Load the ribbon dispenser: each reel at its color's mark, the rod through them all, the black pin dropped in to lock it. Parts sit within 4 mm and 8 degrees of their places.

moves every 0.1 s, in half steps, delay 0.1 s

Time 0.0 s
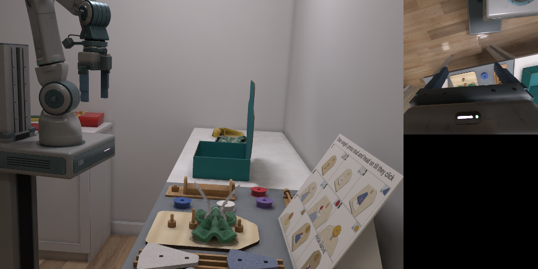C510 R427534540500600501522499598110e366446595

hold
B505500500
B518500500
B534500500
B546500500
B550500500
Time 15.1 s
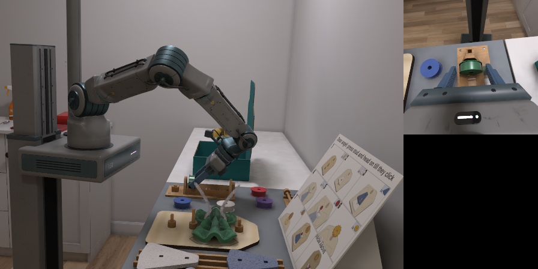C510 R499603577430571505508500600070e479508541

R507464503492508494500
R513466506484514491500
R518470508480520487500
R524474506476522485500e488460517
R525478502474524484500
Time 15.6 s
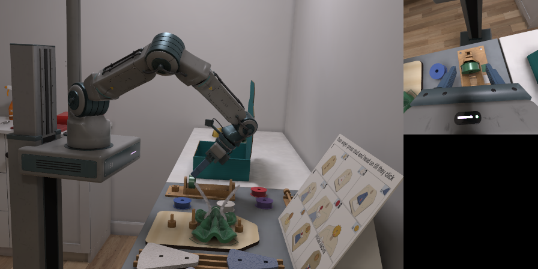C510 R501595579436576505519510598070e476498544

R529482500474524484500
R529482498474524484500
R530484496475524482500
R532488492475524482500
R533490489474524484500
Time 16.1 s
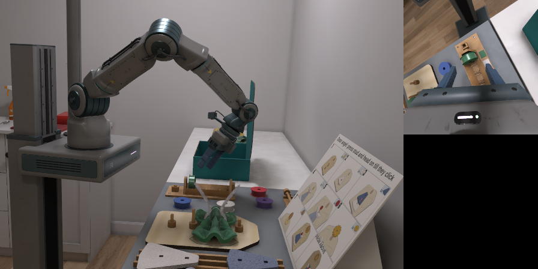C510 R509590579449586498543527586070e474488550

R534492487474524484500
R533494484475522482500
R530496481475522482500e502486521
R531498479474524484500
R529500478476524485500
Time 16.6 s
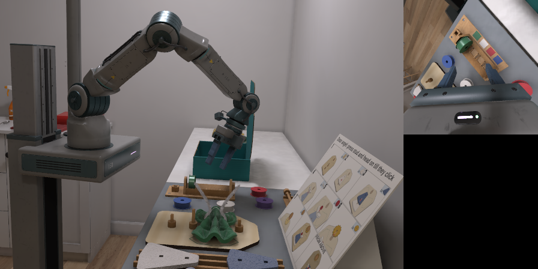C510 R518588575461591487565537567070e474483557

R528502477475524482500
R525504474475524482500
R525508474474524484500
R524510471474522484500
R519510471474522484500
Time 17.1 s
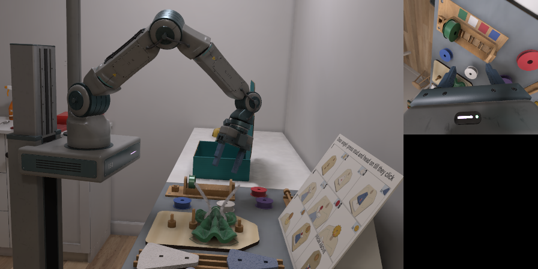C510 R525589568471592473583538540070e476481564

R516510470474524484500
R513514471475524482500
R511516470475524482500e512508516
R507518470474522484500
R502518470474522484500
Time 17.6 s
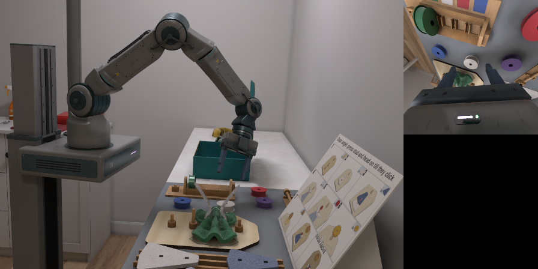C510 R529592560477588458595530512070e480482570

R498518471474524484500
R495518472475524482500
R492520473475524482500
R489520475474524484500
R488518477476522485500
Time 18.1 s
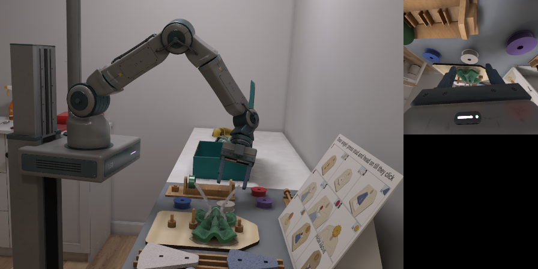C510 R529597552479579443598515485070e484486576

R487514481480518487500
R489510486484514491500
R493506490490510493500e507510503
hold
R499502497498502499500
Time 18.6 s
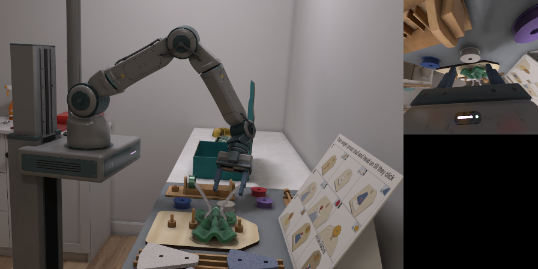C510 R526601548477571434595500468070e488489581

hold
hold
hold
R498506499
R497514497
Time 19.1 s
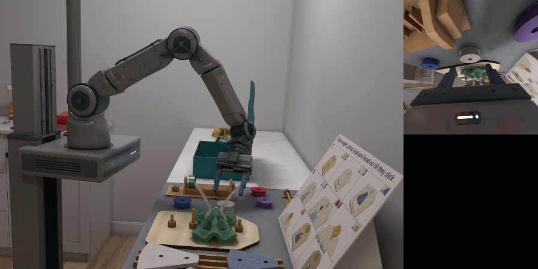C510 R526601548477571433594500467070e488490581

R497526492
R496534489500498500500
R495536491
R496532494
R499522497500500500500
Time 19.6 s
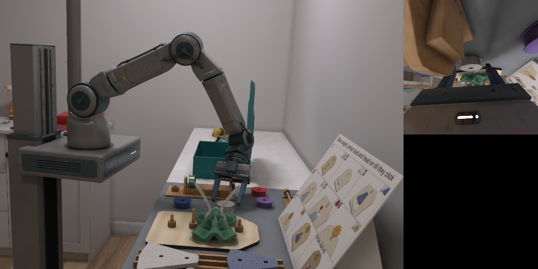C510 R525609546477571433595500468070e490494580

R499512497
R498504499
hold
R500500500500500500480
hold
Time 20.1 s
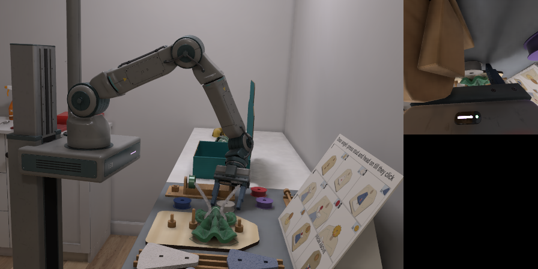C510 R525612545477571433595500468070e492496580

hold
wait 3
R500494500
R500488500502498501500
R499482502507494505500
R498478504512490507500
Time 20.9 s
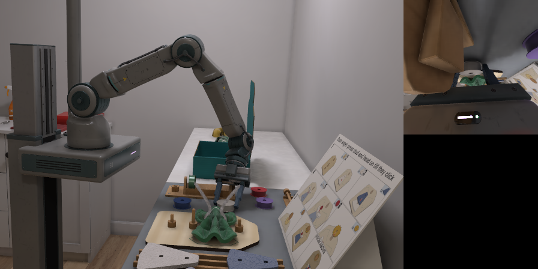C510 R525610545478571433595500468055e491495580

R499478508517484512500e477472472
R498480510522480514500
R495482511526478516500
R494484513526476516500
R493484516526476516500
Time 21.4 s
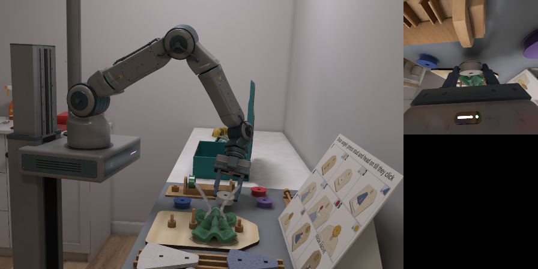C510 R524605547479579443598515485055e485489573

R492486518525478518500
R492486518525478518500
R492488518526476516500
R491488520526476516500
R489488519525476518500
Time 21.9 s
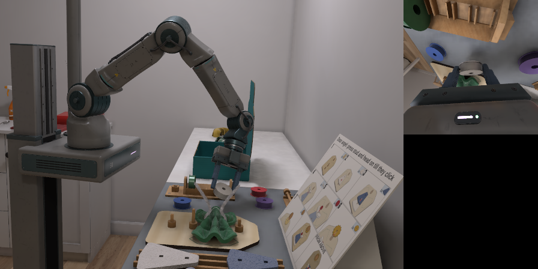C510 R522601552477587457594531512055e480484566

R491488520525478518500
R490488522526478516500
R488490521526476516500
R488490521526476516500e490508469
R487490520525478518500e492512468
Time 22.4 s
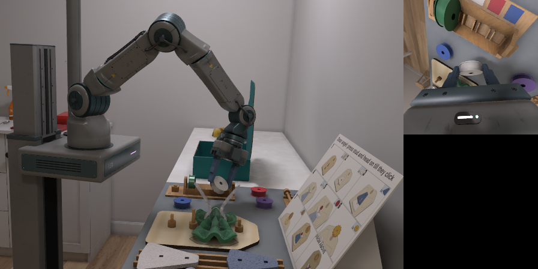C510 R520598558471592473583538540055e476484559

R487490520525478518500e494514473
R488490523526476516500e497514477
R488490523526476516500e498516479
R486492522525476518500e500518480
R486492522525476518500e502520481
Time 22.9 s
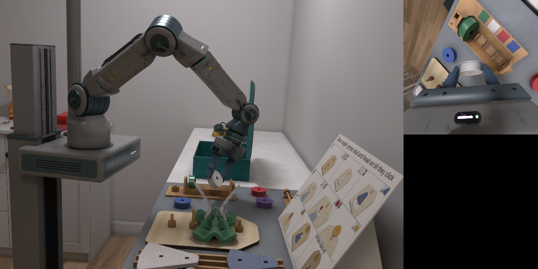C510 R516595564461591487565538566055e474487552

R488492523526478516500
R486494522526478516500
R486494522523476517500
R486496522523476517500
R486496522526476516500
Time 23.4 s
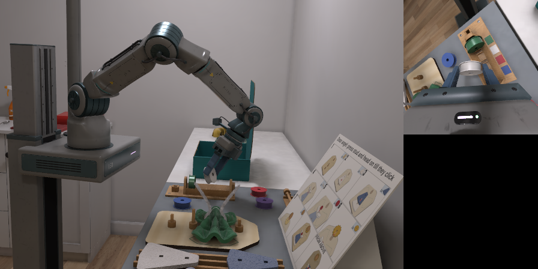C510 R512593570448586497542528586055e475493548

R485500520526478516500
R487502520525478518500
R487506519525476518500
R489510515524478515500e516542489
R491510509520480513500e515540491
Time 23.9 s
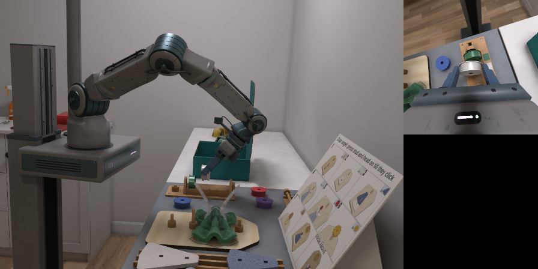C510 R509594575435576504519511598055e479501545

R494508504515486511500
R498506505508492506500
R498504504504496502500
hold
hold
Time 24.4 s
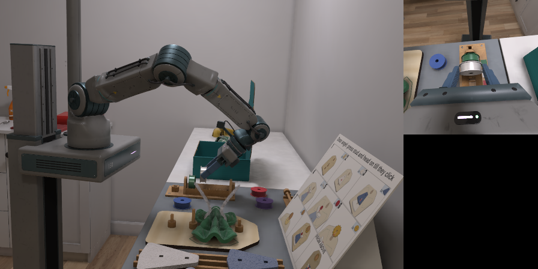C510 R507596577429570505507500600055e482508544

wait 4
R500504500
R498510499
R498520499
R498526499
R500526500
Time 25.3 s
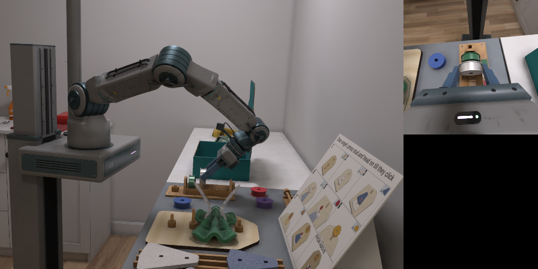C510 R507598577429570505507500600055e482509544

R500524500
R500518500
R500510500
R500504500
R498502499500500500515
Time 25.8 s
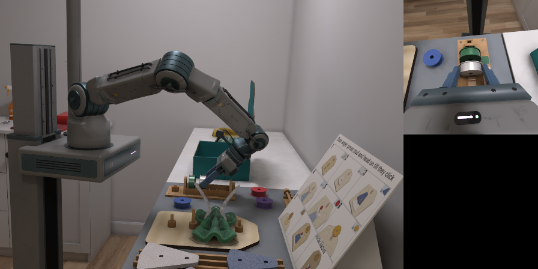C510 R507603577429570505507500600055e484512544

hold
R500500500
hold
hold
hold
R500490500
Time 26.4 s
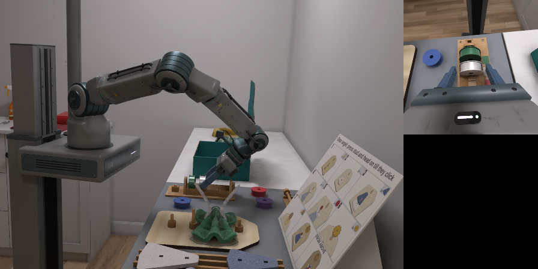C510 R507604577429570505507500600070e484512544

R500480500501500498500
R504470500502498495500e486480492
R509466500507494490500
R516468498512488483500
R522474499514482478500
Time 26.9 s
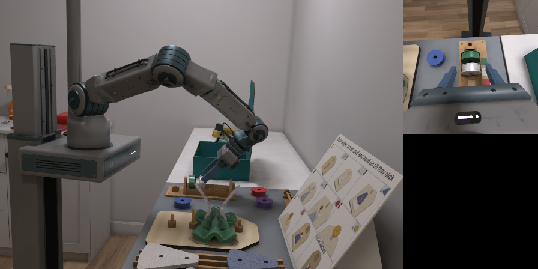C510 R508597577433574505503496600070e481508543

R530482500516480474500
R535488500518480473500
R538490499519482471500
R537492501519482471500
R537494501517480472500e479500478
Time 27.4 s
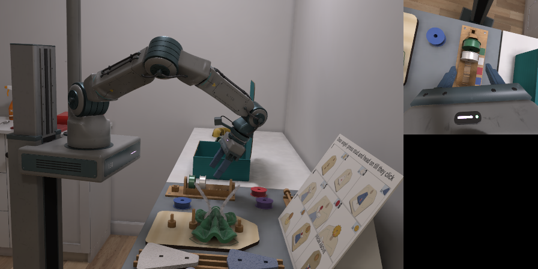C510 R517593577452587508483482597070e476502540

R539496502517480472500
R539498502518480473500
R539498500519480471500
R539498502519480471500
R539498502517482472500
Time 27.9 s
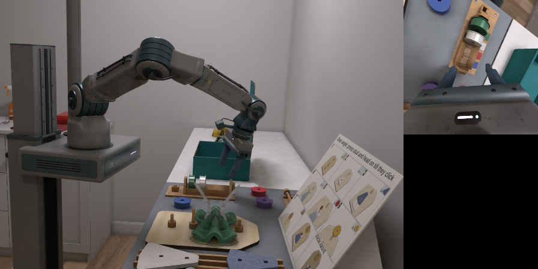C510 R528592577473595516459473587070e471503534

R540500504517482472500
R540500503519480471500
R539502502519480471500e483536469
R539502502518482473500e485542469
R538504504517482472500
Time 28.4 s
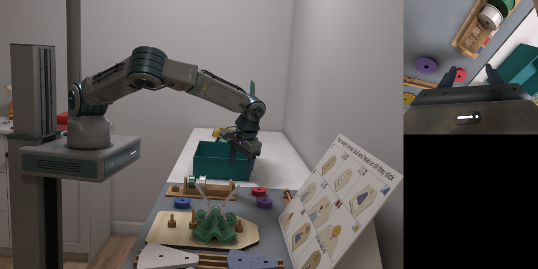C510 R538592578493595530437473573070e466509527

R538506504517480471500
R536508503519480471500
R536510503518482473500
R531512503517482472500
R531514505517480471500
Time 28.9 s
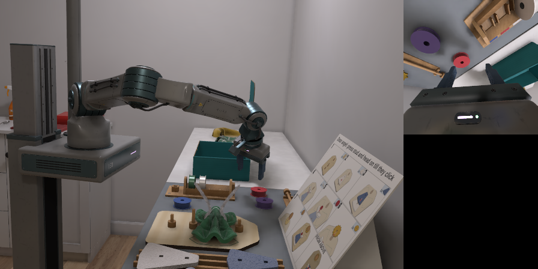C510 R548594579510588546419480555070e463521520

R526518505519480471500
R523522503518482473500
R518522504516482474500
R511522505515484476500
R507518503512488483500
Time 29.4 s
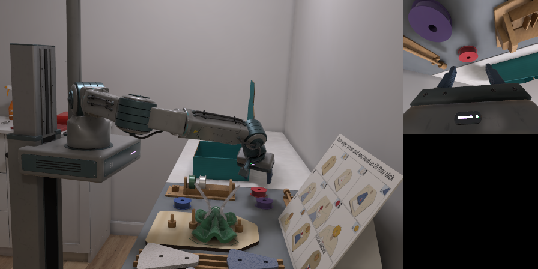C510 R554599580521575562407495537070e460539516

R504512502507492488500e490544498
Re492526499
hold
hold
hold
hold
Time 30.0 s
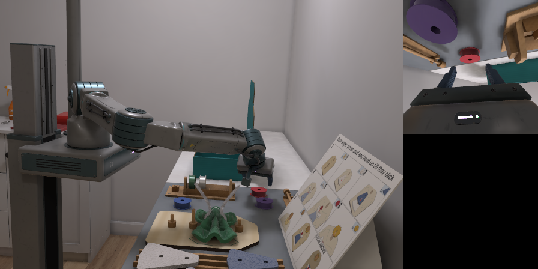C510 R555601581523570567405500533070e458549515

R501506503
R502514505
R503526508
R502534510
R502534510
R503530508
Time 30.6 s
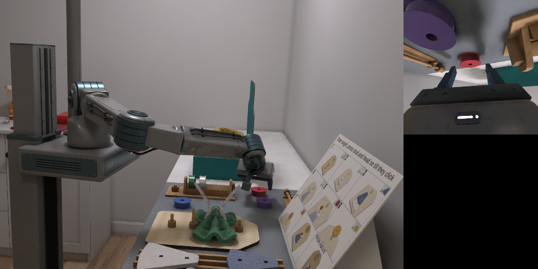C510 R556606582523571567405500532070e460551516

R503522503
R499512502
R500504500
hold
R500500500
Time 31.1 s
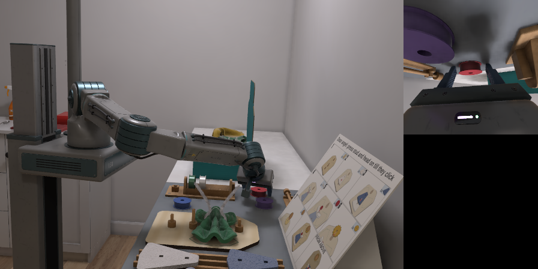C510 R556611583523571567405500533070e460554517

R500500500500500500480
hold
hold
hold
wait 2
R500494500
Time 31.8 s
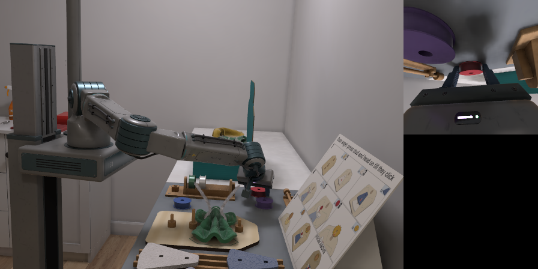C510 R556611583523571567405500533055e461554517

R500488500499502502500
R498480499495506507500
R496472498492508514500
R495468498487512519500
R491470496485516524500
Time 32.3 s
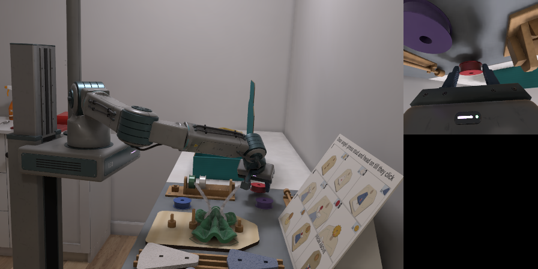C510 R556607583521575563407495537055e462548517

R487470494483518528500
R485470494482520527500e517428516
R483472495482520527500e515432520
R478474495483520528500e516436523
R476474496483518528500e515440524
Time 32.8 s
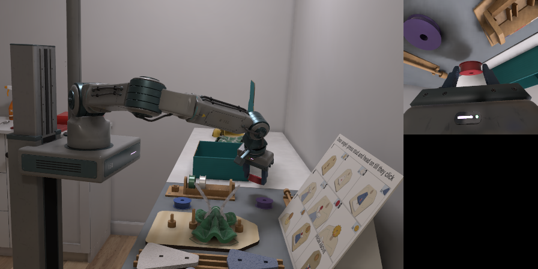C510 R552599581511588546419481555055e466528521

R472474494483518528500e515448524
R470476493481518529500
R470478493481520529500
R467480494483520528500
R466482494483518528500
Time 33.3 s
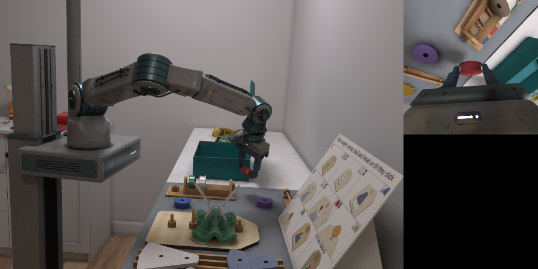C510 R544593580494595530437473573055e470513528

R465482495483518528500
R465484495482520527500
R463486495482520527500
R461490494483520529500
R460492496483518529500e513492519
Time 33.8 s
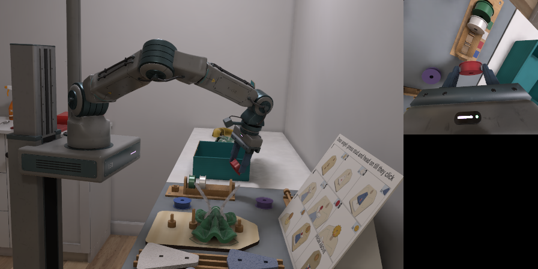C510 R534588578475595517459473587055e473504535

R460494496483518528500
R460498496482520527500
R462502496482520527500
R464508497483518528500
R467514496483518528500
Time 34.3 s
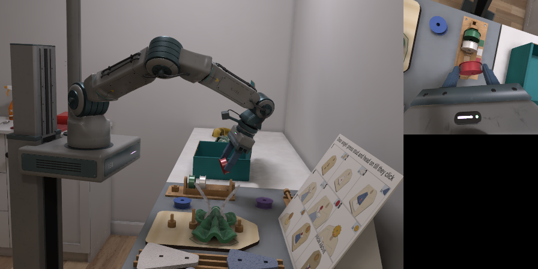C510 R524588577454588508482481597055e476502540

R470520498483520528500
R474524499482520527500
R480524500482518525500
R487522499485516524500
R494518499490512517500
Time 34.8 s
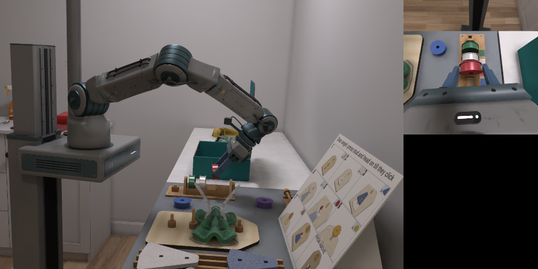C510 R517593576434575505502495600055e483507546

R496512500493506510500
hold
R498500499499502502500
R500500500
hold
